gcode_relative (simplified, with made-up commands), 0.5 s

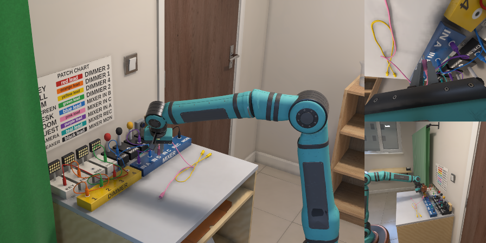R 668 341 99, 37 -23 -90, 53 85 0, 12. Camera -710 1126 949, 76 -50 -41, -54 -84 2

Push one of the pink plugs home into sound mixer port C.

G91 G1 X43.3 Y-30.6 Z3.2 A-6.9 B-12.7 C14.9 S0.0
